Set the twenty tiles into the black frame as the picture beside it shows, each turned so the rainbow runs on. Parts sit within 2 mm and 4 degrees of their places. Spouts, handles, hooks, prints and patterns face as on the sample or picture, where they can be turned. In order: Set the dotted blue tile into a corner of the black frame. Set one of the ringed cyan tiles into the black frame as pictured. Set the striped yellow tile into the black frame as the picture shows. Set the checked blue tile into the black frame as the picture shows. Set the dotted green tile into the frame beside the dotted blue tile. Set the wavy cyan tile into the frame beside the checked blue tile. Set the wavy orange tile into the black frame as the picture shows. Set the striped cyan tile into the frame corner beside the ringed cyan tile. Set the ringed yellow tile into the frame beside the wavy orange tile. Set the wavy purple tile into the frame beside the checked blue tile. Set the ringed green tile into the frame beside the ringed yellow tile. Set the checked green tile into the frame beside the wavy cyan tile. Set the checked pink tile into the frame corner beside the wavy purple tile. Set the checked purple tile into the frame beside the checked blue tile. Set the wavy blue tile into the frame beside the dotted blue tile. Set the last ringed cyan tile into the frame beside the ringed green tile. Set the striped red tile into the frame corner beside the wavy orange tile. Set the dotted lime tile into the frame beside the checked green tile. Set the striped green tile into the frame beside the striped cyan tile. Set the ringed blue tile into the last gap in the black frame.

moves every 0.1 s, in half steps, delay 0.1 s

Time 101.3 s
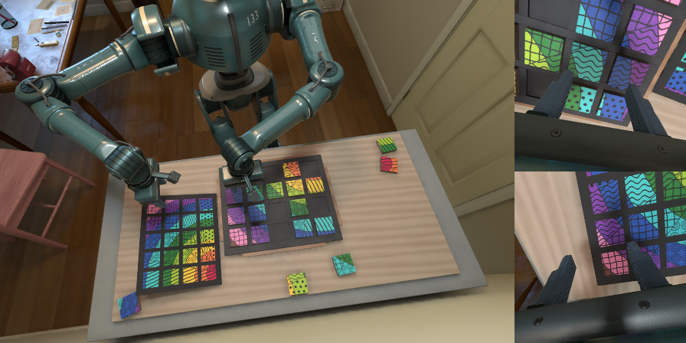C566 R427673310500600501520500402063e363616355 L489681318500600499403500477064e539624370

L500500500 B509533553
B509533553
B508530548
B507525540
B505518529
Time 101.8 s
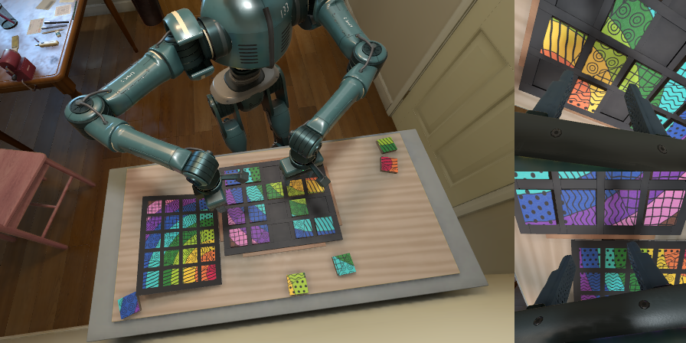C566 R469673307500600501537501407063e398616339 L529682326500600499408500460064e568624387

B503511517
hold
hold
hold
hold
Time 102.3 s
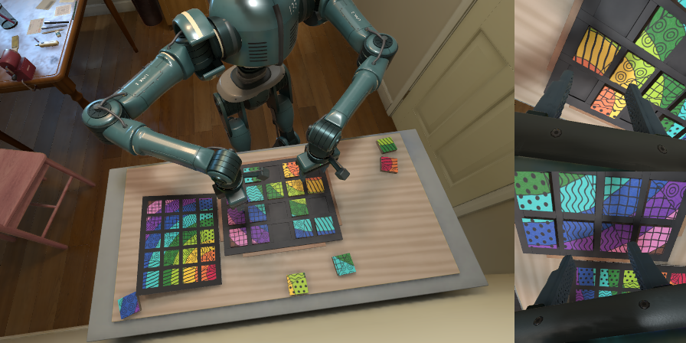C566 R478673307500600501541501409063e409616336 L537681329500600499410500456064e576624393

hold
hold
hold
R504500498501504498500 L503500500500498500500
R511502496502508497500 L509500502500496500500
R528506486503520492500 L525500506500490500500
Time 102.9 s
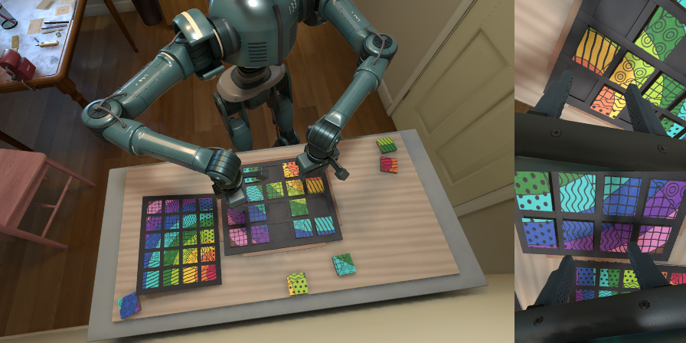C566 R478673307500600501540501408063e409616336 L537681329500600499410500456064e576624393

R546510474502534487500 L542500511500482500500
R571514461503548480500 L562500514500474500500
R588516451503556475500 L578500515500470500500
R600518445502560474500 L589500518500468500500
R606518441497562473500 L593500522499466502500
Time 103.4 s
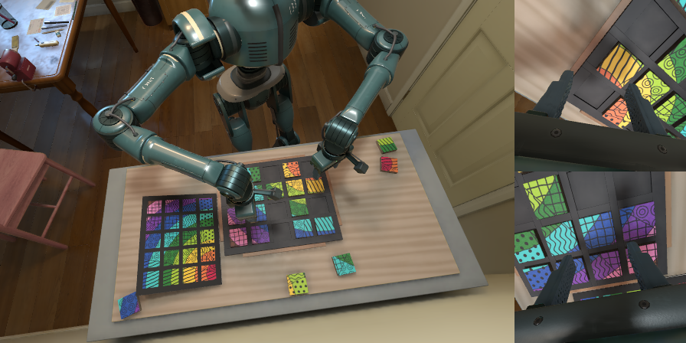C566 R492676299514599502508500400063e417617331 L550681332500600500420500441064e585624398

R608520441493562472500e564504478 L593500522499466502500
R608520441490562473500 L593500522502466501500
R607518440488562476500 L592502521502468501500
R607520440485562476500 L593504519500468500500
R608520438482562477500 L595512520500468500500
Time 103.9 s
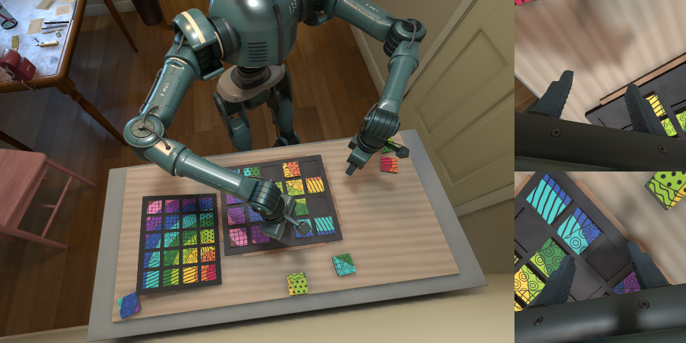C566 R520681284533593484454500411063e435619325 L574682338500600500441500419064e599624408

R607522440480562480500 L595522520500466500500
R607524440479562482500 L595536520500466500500
R604528443475560484500 L590544519500468500500
R592532449475556487500 L580544517500470500500
R575532459477550491500 L563540512500474500500
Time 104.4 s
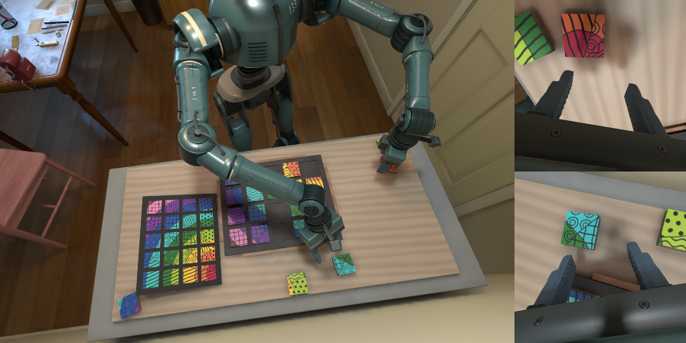C566 R548687269530582451414500448063e464624325 L599689343500600500468500405064e607627417

R549524471482536494500 L541530508500482500500
R529518484488522496500 L525522506500488500500
R512510491494512498500 L510510503
R504504498497504500500 L503504500
hold
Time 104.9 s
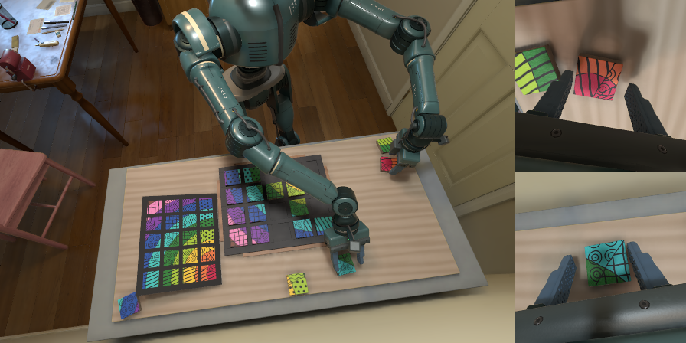C566 R560694262518574435403501475063e487633334 L609696346499600500483500401064e608631419

R500500500
hold
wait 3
R497504500500502500500
R494508501500506500500
R493512500500506500500
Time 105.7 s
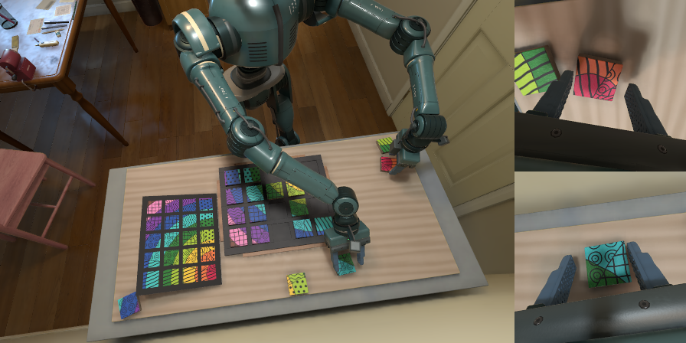C566 R559694262517573434403500475063e487633335 L609696346500600500483500402064e608631419

R494512501500506500500
R496516499
R497518500500502500485
R498514499500500500500
hold
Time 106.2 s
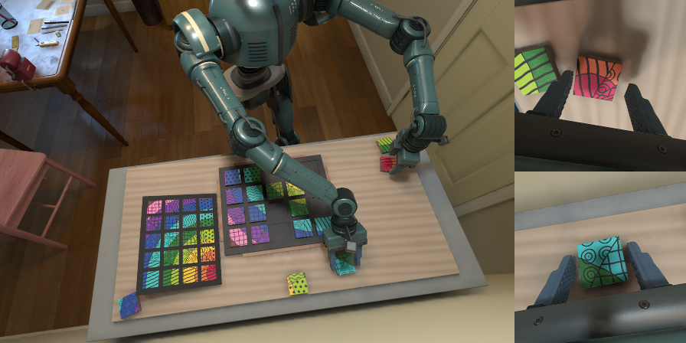C566 R558698262514573433402500479062e489635336 L609696346500600500482500402064e608631419

hold
R500500500
R500490500
R500478500
R498466503
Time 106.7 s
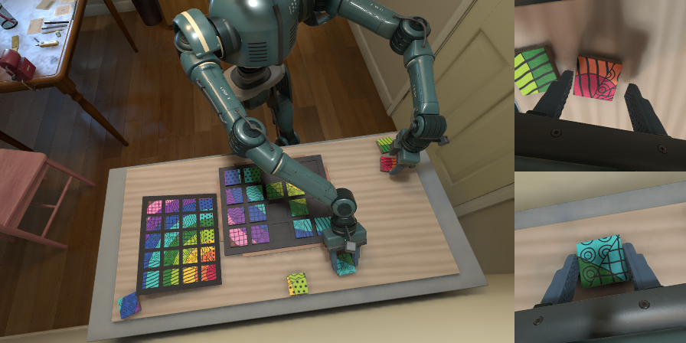C566 R558697262514573433402500479053e488635336 L609696346500600500482500402064e608631419

R490462507
R475462521500502500500
R454468536e432454464
R430478558500504500500e411450462
R412488572
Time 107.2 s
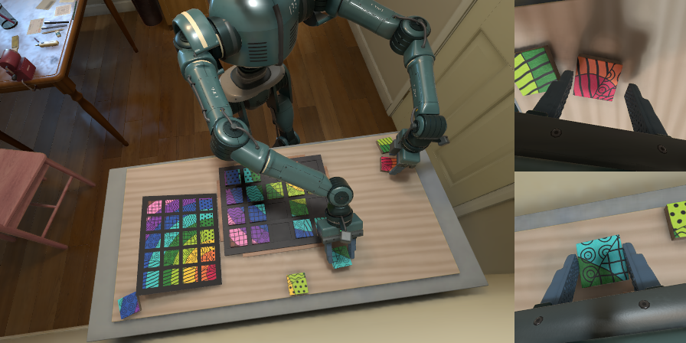C566 R552688268514573433402500480053e478627330 L609696346500600500482500402064e608631419

R402496582502504501500
R400500585502506501500
R399502587502506501500
R400502585502506501500e412486497
R407504575e422490502
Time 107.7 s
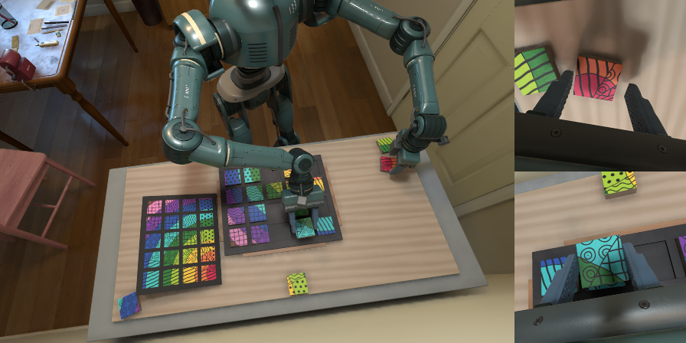C566 R526687289511573433401500484053e452620324 L609696346500600500483500402064e608631419

R421508566500504500500e442498504
R443518547500504500500
R463522530 L500502500
R481524516
R494520505
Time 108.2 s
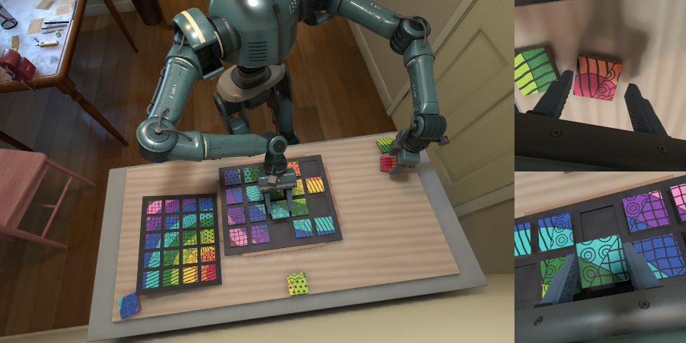C566 R511690302510573432401501486053e438619325 L609696346500600500483500402064e608631419

R500514500
hold
hold
hold
R500508503 L499506502500496500500
R500514503 L498514503
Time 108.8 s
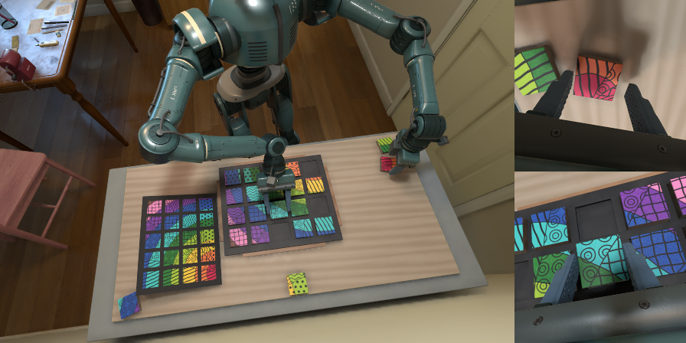C566 R510692303509573432401500486053e438621325 L609696346500600500482500402064e608631419

R499514502 L498520503500496500500
R500510500 L499518502
R500510500 L500512500
R500510500 L500506500
L500504500
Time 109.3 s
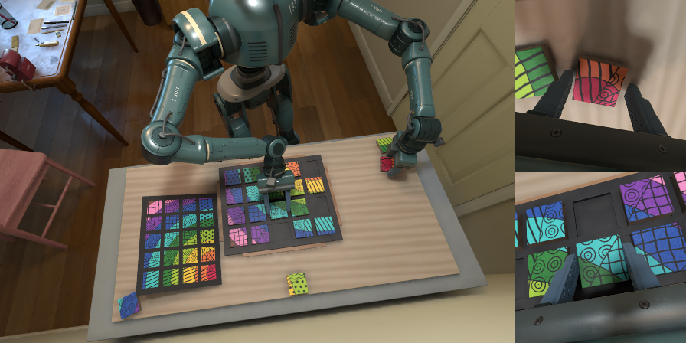C566 R510696303509573432401500486053e439623324 L608700346500600500485500401064e608633420

L500502500
hold
hold
R500500500
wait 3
R500500500500500500510 L500500500500500500485
R500500500500500500503
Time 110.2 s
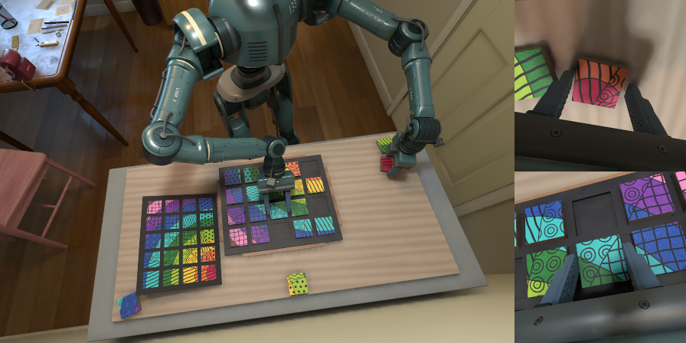C566 R510696303509573432401500486053e439623324 L608700346500600500485500401064e608633420

hold
hold
R500496500 L500496500
R500488500 L500486500
R500480497 L497474500500502500500
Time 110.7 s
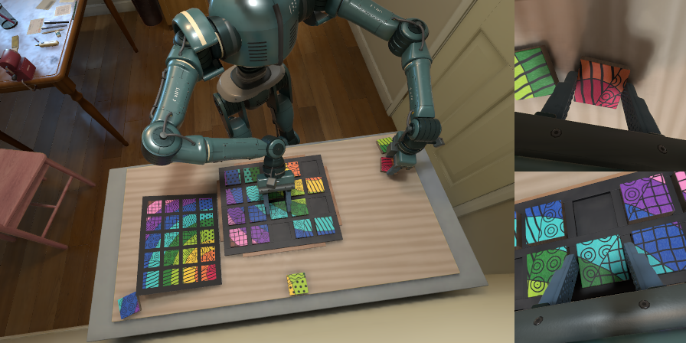C566 R510695303509573432401500486056e439623324 L608700346500600500485500401054e608633420

R500474493 L494464501500504500500
R503476482503500500507 L483460500500510500500
R508484466504500501500 L464460498501522498500
R511492448506500502500 L440464498501536498500
R516498435509500502500 L412476497500548500500
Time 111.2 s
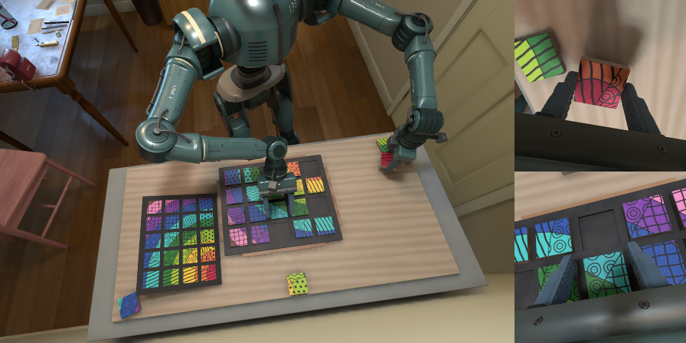C566 R511690298509574434401500486063e437620325 L603690346500600500474500403054e609629420

R516500427509500502500e514494498 L394490496502554501500
R519500424507500500500e521492498 L385498494502558501500
R518500421507500500500e527494497 L379500495503558500500
R518500421507500500500 L380502498501558498500
R519496420507500500500 L379498495500558500500
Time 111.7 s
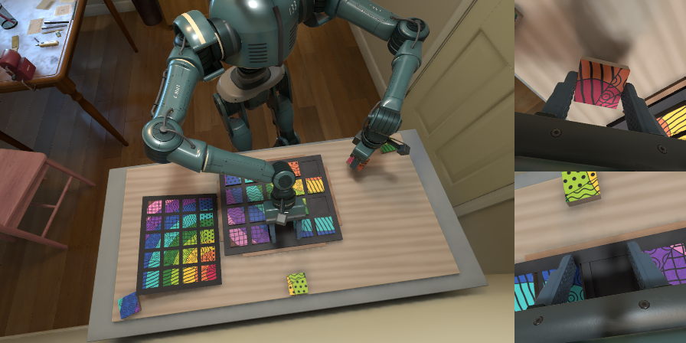C566 R516690278508579440401500487063e442619324 L575688344500600501431501428054e604628414

R517502423509500502500 L381504496502558501500
R518500421509500502500 L386502496502556501500
R517502423507500500500 L398504497500552500500
R516504427507500500500 L415510497500546500500
R515510436506500502500 L442520497500534500500
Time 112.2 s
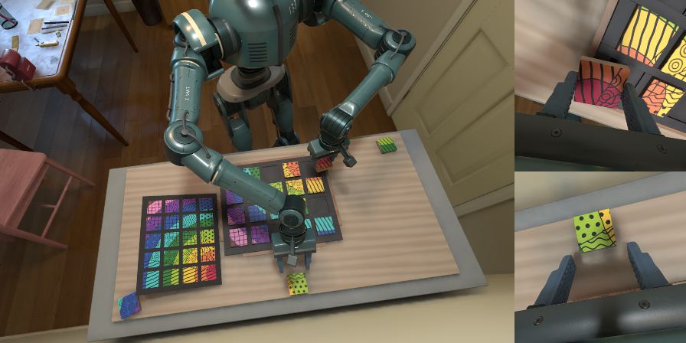C566 R521690258508584446401500487063e453622324 L545689343501600500404501471054e592628403

R514514451504500501500 L465526497500522500500
R508518469503500500500 L486524499500510500500
R503514482502500501500 L494518501
R500510493 L500510500499500502500
hold
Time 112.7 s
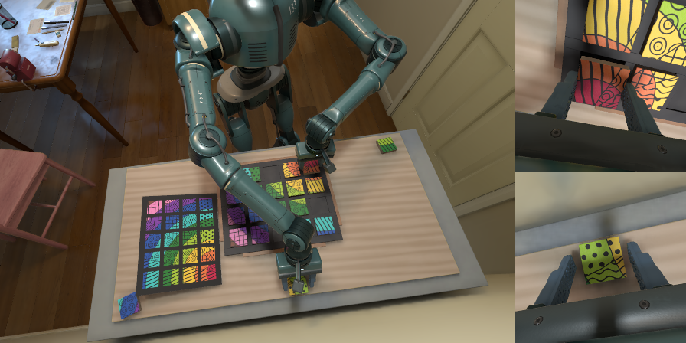C566 R523694248507586449401500487063e465628325 L539694343501600500401501484054e587631399

hold
L500500500
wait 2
R500508500 L502506501
R497516500 L503512502
R499520502 L503512502
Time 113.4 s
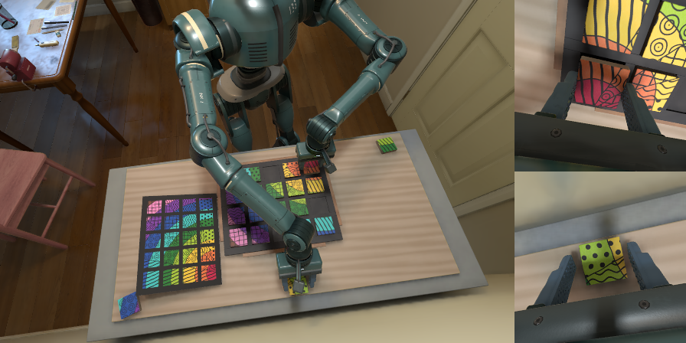C566 R523695248507586449401500487063e465629326 L539695343500600500401500484054e587631399

R500518500 L502508501
R500514500 L500506500
L500506500
R500502500 L498508499
L497510500
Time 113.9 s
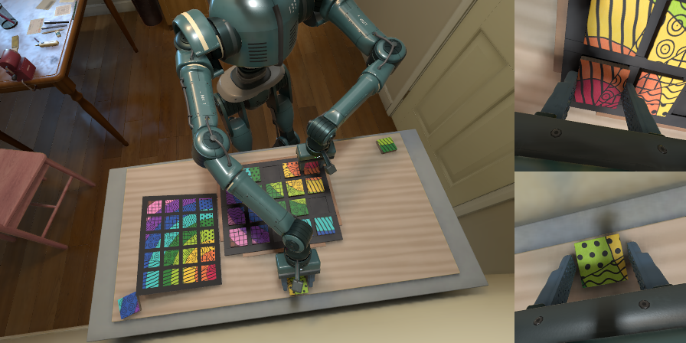C566 R523699248507586449401500487063e466631326 L540697343500600500401500484054e587633400

hold
L500506500
hold
hold
L500500500
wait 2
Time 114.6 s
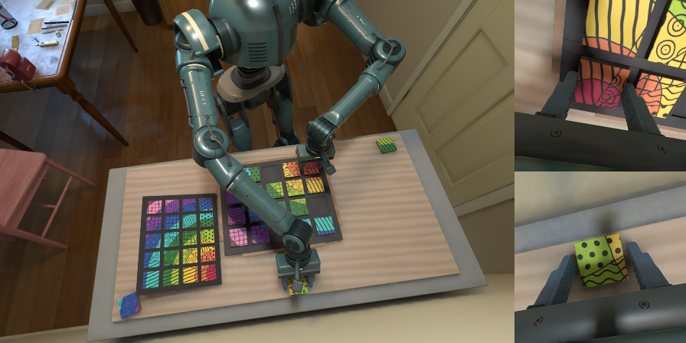C566 R523699248507586449401500487063e466631326 L539698343500600500401500484054e587633400

hold
R500500500500500500485 L500500500500500500510
L500500500500500500503
hold
hold
R500496500 L500498500
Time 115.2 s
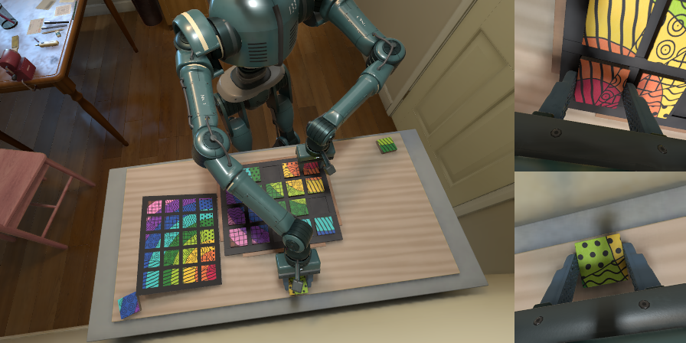C566 R523699248507586449401500487053e466631326 L539698343500600500401500484057e587633400

R498486499 L500490500
R499474502500498500500 L502480501
R499466504500494500500 L508472503
R499462512500484500500 L515472506498500499507
R494462528500466500500 L530478510
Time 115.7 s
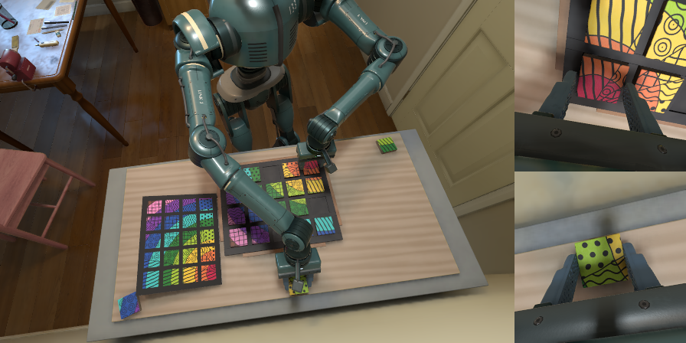C566 R523694249507586449401500485053e464628325 L540694343500600500401500484057e588631400

R490468547501446498500 L545488513497498500500
R487480568503430500500 L560494517497498500500
R485492581503418500500 L567498520496498499500
R483498590501414498500 L569500521496498499500
R483500594501412498500 L569500521496498499500
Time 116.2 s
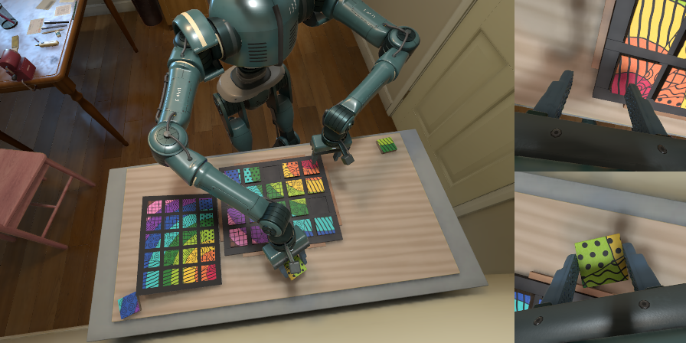C566 R520687262531586459420500439053e441623324 L552691347501600496401500483064e598629407

R484502595502412501500 L570500520496498499500
R484502595502410501500 L572500521496498499500
R484502595503410500500 L572500521496498499500
R483502594503412500500 L571500522496498499500
R483502594503412500500e486506505 L572500521496498499500
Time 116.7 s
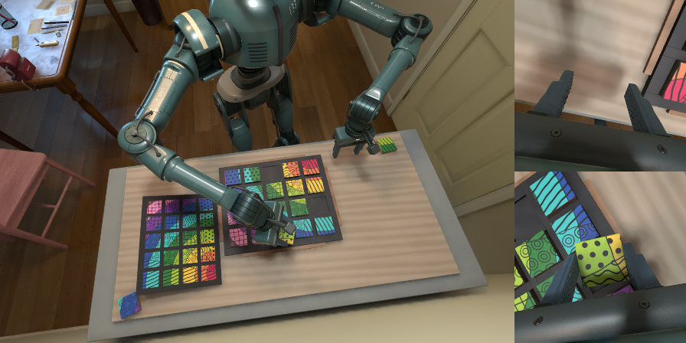C566 R515687286551586492486500401053e424626328 L571691353501600492402500481064e609629420

R483500594501412498500 L570502520496498499500
R484500595501410498500 L572500521
R483502594502410501500 L572500521496498499500
R483502594502412501500 L570500520496498499500
R483500594502414501500 L570502520496498499500
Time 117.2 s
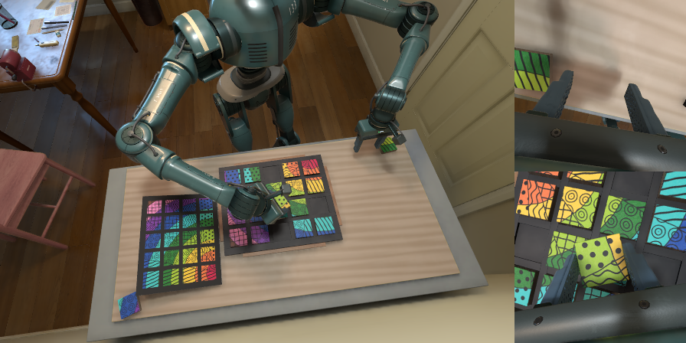C566 R511687310541586531561499421053e423628329 L589691358502599488402500479064e616629433

R482500591502414501500e533496489 L570502520496498499500
R483502587502414501500 L566506519496498499500
R486506579503418500500 L557514517497498498500
R487512565502428501500 L545520513497498498500
R491520543500448500500 L527520507
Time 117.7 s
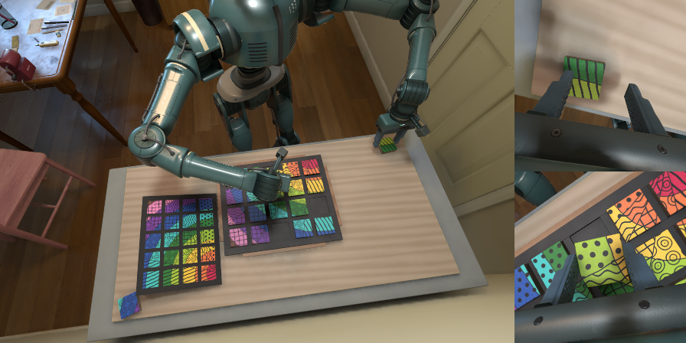C566 R507688334508586551599500485053e431629326 L607693364503599484403500478064e620629444

R494526525500468500500 L515516504
R496526512500484500500 L504510501
R499518504 L502506501
R503510500
R501504498
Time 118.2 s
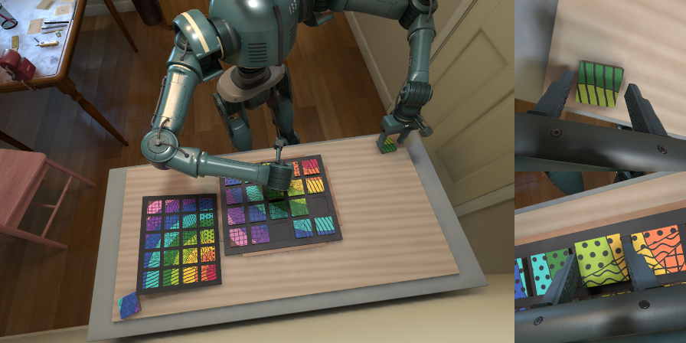C566 R505693340493586551599500513053e436632325 L611696365504599484403500477064e620630446

hold
hold
R498504499 L498506503500496500500
R497506498 L498512506499494502500
R497506498 L498518506
